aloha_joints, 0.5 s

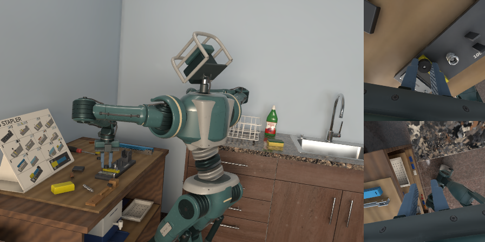R joints 125 72 -119 125 -79 88 -70, 356 -299 182, 0 0 -100, -86 -50 0, 25. L joints 103 68 -121 125 -97 71 -150, 353 283 54, 0 0 -100, -45 -89 0, 23. Torso joints 385. Base. Camera -863 1128 577, 65 -73 -19, -73 -68 9
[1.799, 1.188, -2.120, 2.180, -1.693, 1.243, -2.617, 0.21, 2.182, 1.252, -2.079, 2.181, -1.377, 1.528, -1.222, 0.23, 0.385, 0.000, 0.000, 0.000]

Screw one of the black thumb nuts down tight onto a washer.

[1.813, 1.186, -2.134, 2.181, -1.690, 1.239, -2.904, 0.35, 2.184, 1.252, -2.077, 2.180, -1.375, 1.530, -1.223, 0.23, 0.385, 0.000, 0.000, 0.000]
